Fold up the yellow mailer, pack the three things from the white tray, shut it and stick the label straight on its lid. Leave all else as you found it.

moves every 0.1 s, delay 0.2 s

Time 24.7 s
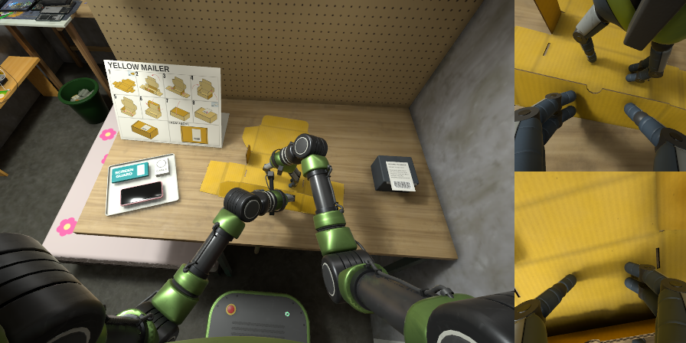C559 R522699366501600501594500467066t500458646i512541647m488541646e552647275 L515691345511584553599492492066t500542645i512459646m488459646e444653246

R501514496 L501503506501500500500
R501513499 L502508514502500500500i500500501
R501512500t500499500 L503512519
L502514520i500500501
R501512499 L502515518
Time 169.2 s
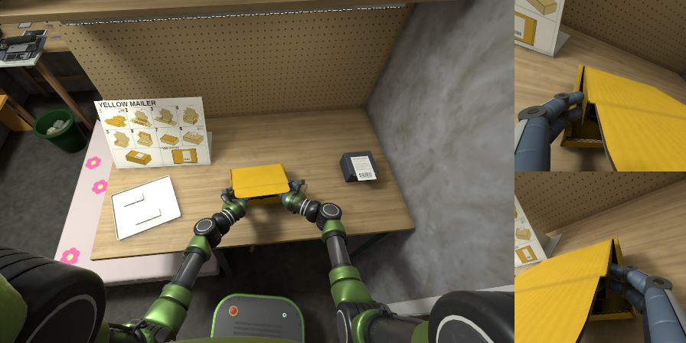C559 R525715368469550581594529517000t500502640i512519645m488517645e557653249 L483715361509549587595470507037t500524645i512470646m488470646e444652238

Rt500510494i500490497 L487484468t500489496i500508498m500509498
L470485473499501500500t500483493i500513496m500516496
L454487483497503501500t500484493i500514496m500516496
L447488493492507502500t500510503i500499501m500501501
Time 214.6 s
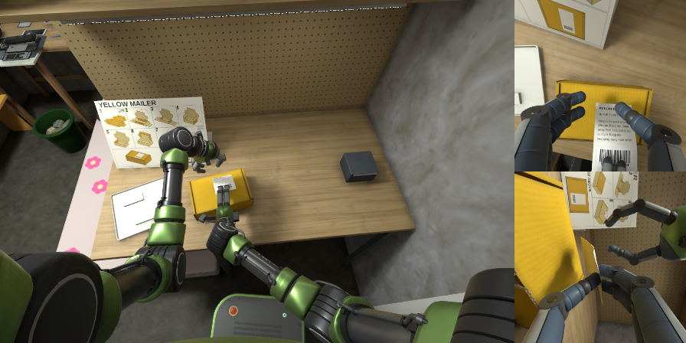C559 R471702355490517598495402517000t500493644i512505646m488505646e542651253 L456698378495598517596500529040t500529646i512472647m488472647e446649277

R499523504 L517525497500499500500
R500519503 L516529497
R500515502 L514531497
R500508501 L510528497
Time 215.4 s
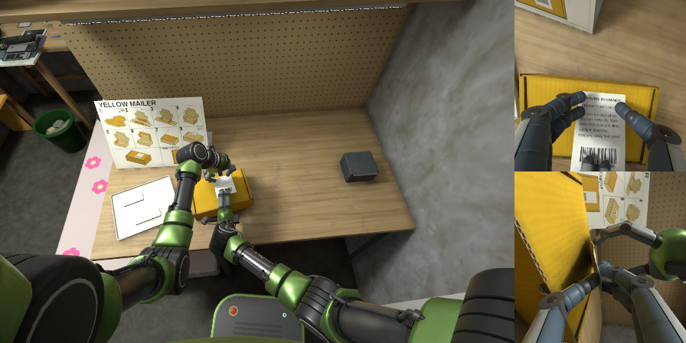C559 R470713357490517598495402517000t500493644i512505646m488505646e537650257 L464716377495599516596500530040t500529646i512472647m488472647e448649277

L500510499
L500507499
hold
R500501499
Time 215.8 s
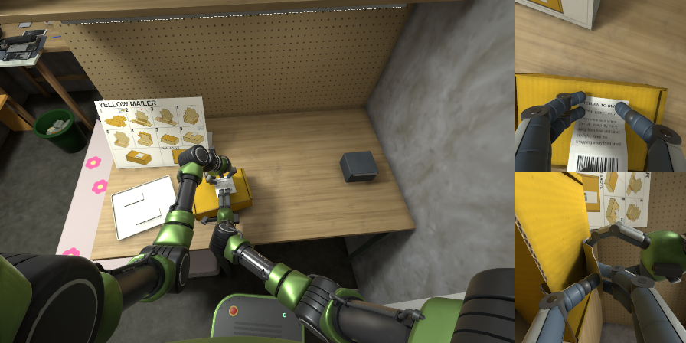C559 R470713357490518598495402517000t500493644i512505647m488505646e537650258 L464718377495598516596500530040t500529646i512472647m488472645e448649278

hold
Lm500500502
hold
hold
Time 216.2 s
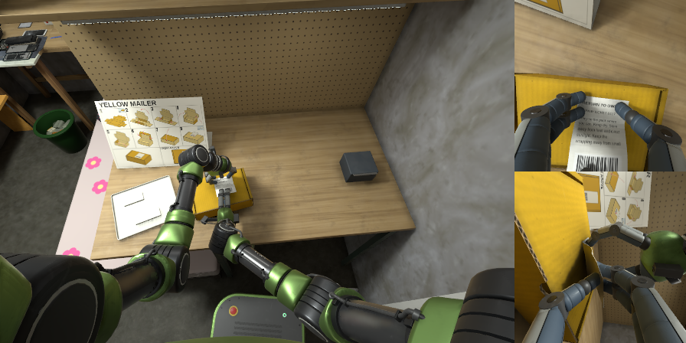C559 R470713358490518598495402518000t500493644i512505647m488505646e537649258 L464718377495599516596500529040t500529646i512472647m488472645e448649278

Rt500508497i500492497m500492497 Lm500500503
Rt500501500i500499500m500499500
Rt500498500i500501500m500501500 Lm500499503
Rt500497499i500502499m500502499
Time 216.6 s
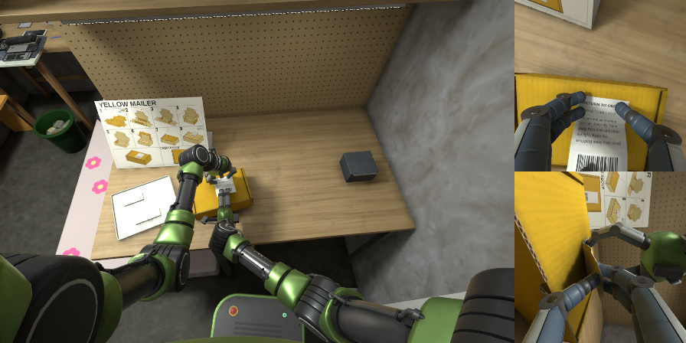C559 R470713358490518598495402518000t500493644i512505647m488505646e537649258 L464718377494599516596501530040t500529646i512472647m488473646e448649278

Rt500496499i500504499m500503499
Rt500490500i500511499m500509499 Lm500498502
Rt500481501i500516500m500516500
Rt500478501m500514501 Lm500498502
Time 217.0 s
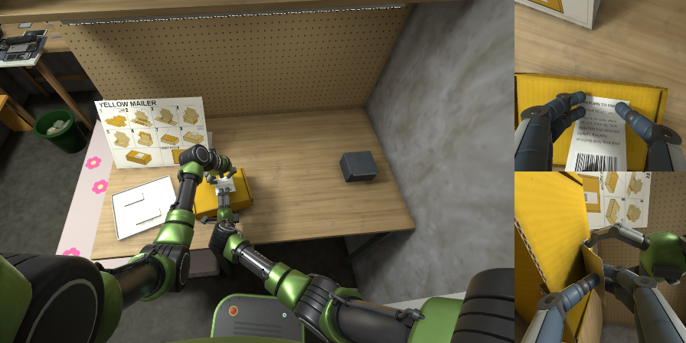C559 R470713358489518598495402517000t500491644i512508646m488508646e537649258 L464718377494599516596501530040t500529646i512472647m488473647e448649279

Rt500477501m500509501
R502506499t500478501 Lm500497502
Rt500480501m500501500
Rt500480502
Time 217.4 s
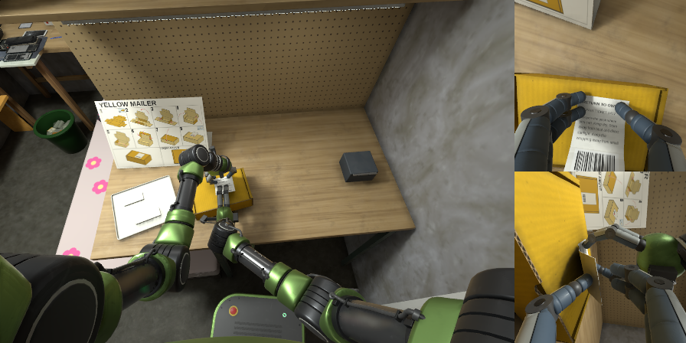C559 R469712358489518598495402518025t500480643i512522647m488522647e537650259 L464718378494598516596501529040t500529646i512472647m488473647e447649279

Rt500481502
Rt500480502
R505508495
R507507489t500481502
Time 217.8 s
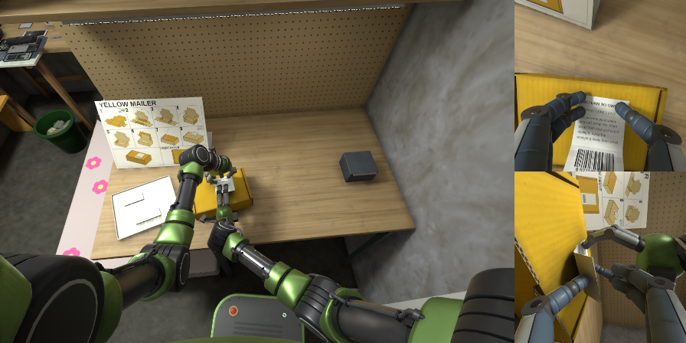C559 R469711358489519598495402518030t500476644i512523647m488523647e537650259 L464718378494598516596501529040t500529646i512472647m488472647e447649279

R509506479t500482501
R512503470t500484501 Lm500496502
R520499466 L501505497
R529493467t500491501 L502505492m500496502
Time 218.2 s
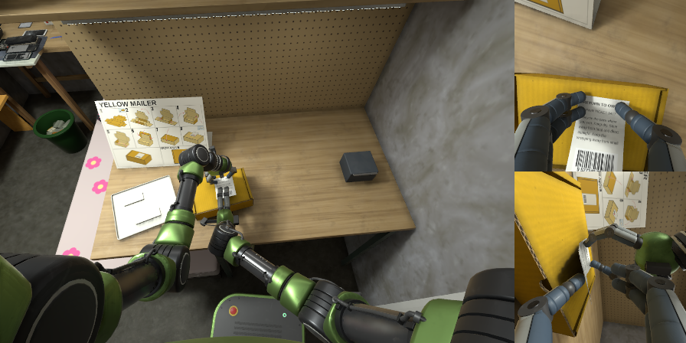C559 R471711353490519598495402518038t500467646i512523647m488523647e541651254 L465718377494599516596501530040t500529646i512472647m488473646e448649279

R538487474t500497501 L504505487
R545482482t500511500 L505506482m500496502
R549479490t500516499 L505506479
R550477497t500515499 L505505478
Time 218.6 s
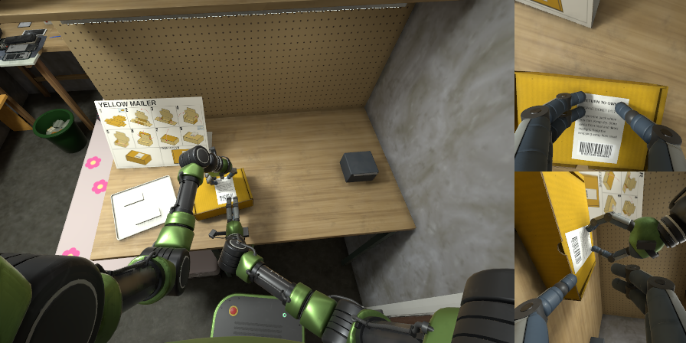C559 R481709343489518598495402518047t500459647i512523647m488523647e551653246 L465718375494598517596501529040t500529646i512472647m488472647e448649276

R546477502 L505505479m500497501
R540480505 L505506479
R531484506 L505506480
R523488505 L505506480
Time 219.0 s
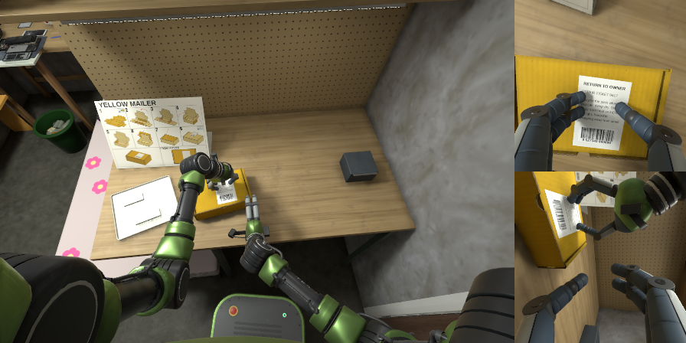C559 R497701343489518598495402517031t500475646i512523647m488523647e563653236 L467718370494598517596501529040t500529646i512472647m488472647e448651271

R515492503 L505505480m500497501
L505505480
L505505481
L504505483
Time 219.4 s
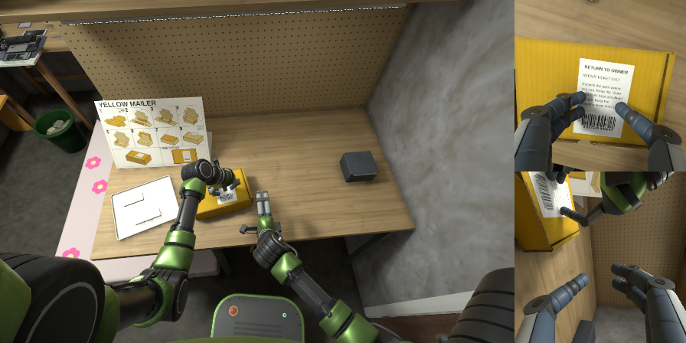C559 R505697344489517598495402517030t500476646i512523647m488523647e567652231 L468719364494598517596501529040t500529646i512472647m488472646e448652265

L503505485
L502505489m500497502
L502505491
hold
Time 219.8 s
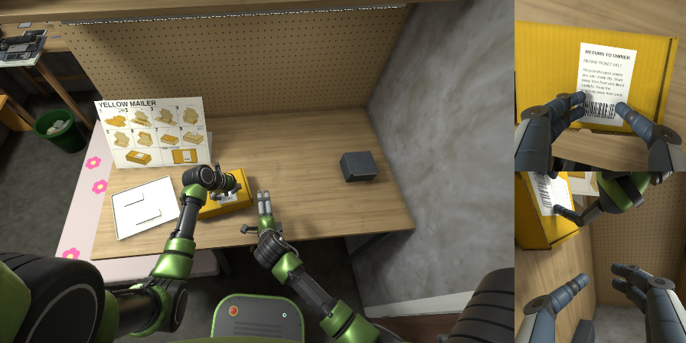C559 R505697345490517598495402517030t500476646i512523647m488523647e567652231 L470719359494598517596501529040t500529646i512472647m488472646e448652260

hold
hold
Lm500498502
hold
hold
R499500500
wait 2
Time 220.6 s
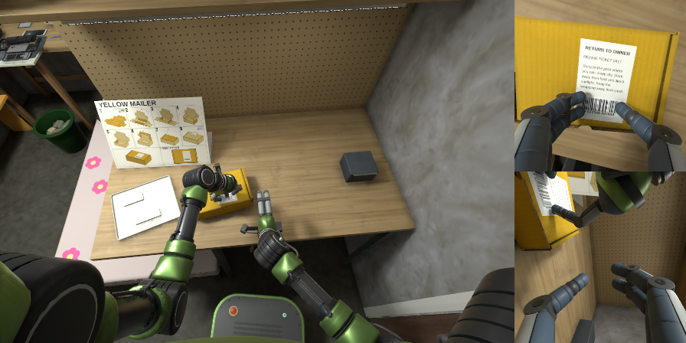C559 R505697345490517598495402517030t500476646i512523647m488523647e567652231 L470719359494598517596501529040t500529646i512472647m488472647e448653259

hold
L497491495t500504500i500496500m500494502
L494475492501500499500t500505500i500495500m500492502
L485457487503500500500m500492501
L475446481505500501500m500499499
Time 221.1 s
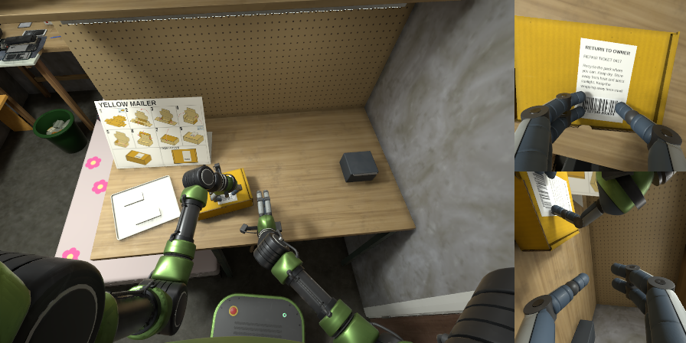C559 R505697345490517598495402517030t500476646i512523647m488523647e567652231 L470718357494599516596501529044t500531646i512471647m488469648e447653257

L465446473506499502500m500502498
L458449469507499502500
L453455465508500503500
L452460464509500503500
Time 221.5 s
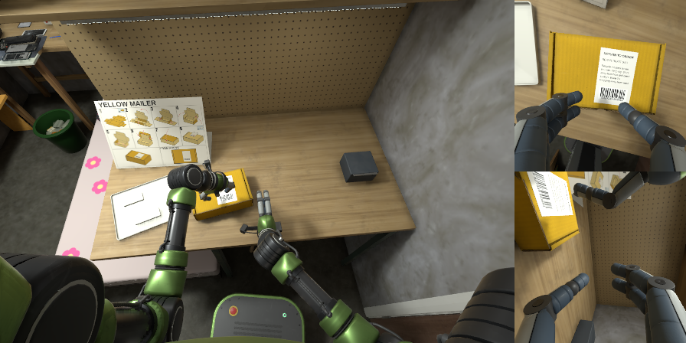C559 R505697345490517598495402517030t500476646i512523647m488523647e567652231 L463702352494598521596500529050t500534646i512467647m488466648e447653249

L456468467508500503500
L463475472506500503500
L471482478505500502500
L479487483503500502500
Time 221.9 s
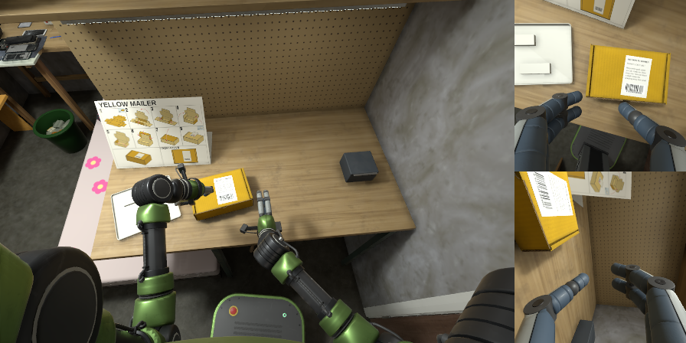C559 R505697345490517598495402517030t500476646i512523647m488523647e567652231 L445687340491594532596499529050t500534646i512467647m488467647e451651233

L487492490
hold
hold
L500500499
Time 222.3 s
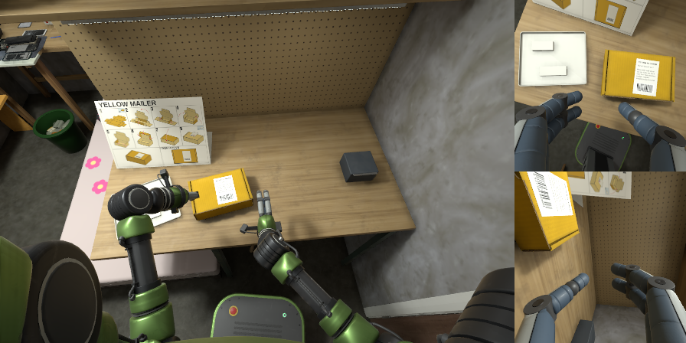C559 R505697345490517598495402517030t500476646i512523647m488523647e567652231 L438683335490593536596499529050t500534646i512467647m488467647e453651230

hold
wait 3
L500500499501500500500
hold
hold
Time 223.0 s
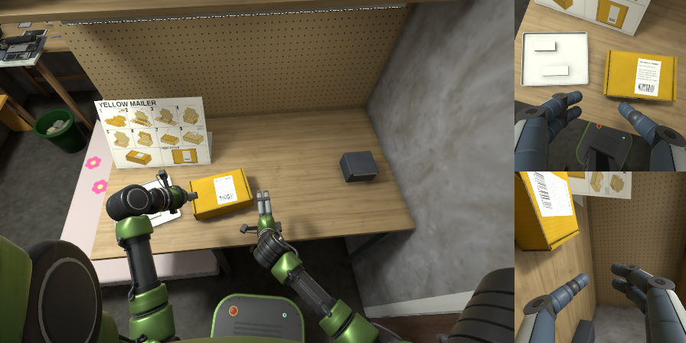C559 R505697345490517598495402517030t500476646i512523647m488523647e567652231 L438683335489593536596500529050t500534646i512467647m488467647e453651230

hold
hold
hold
hold
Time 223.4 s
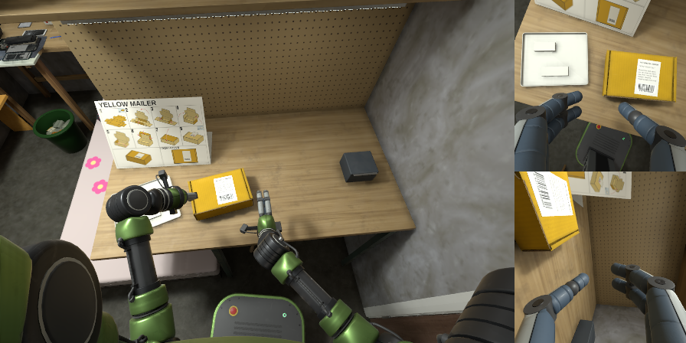C559 R505697345490517598495402517030t500476646i512523647m488523647e567652231 L438683335489593536596500529050t500534646i512467647m488467647e453651230

hold
hold
hold
hold
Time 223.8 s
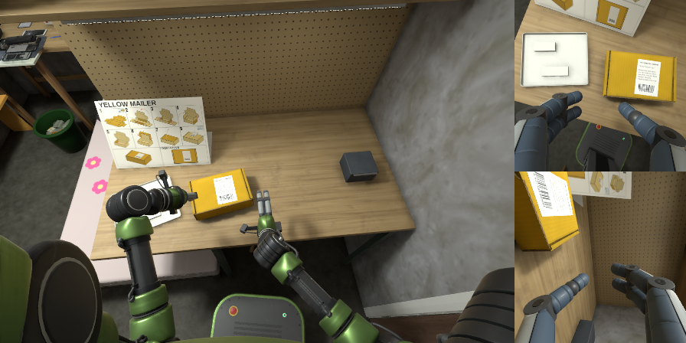C559 R505697345490517598495402517030t500476646i512523647m488523647e567652231 L438683335489593536596500529050t500534646i512467647m488467647e453651230

done
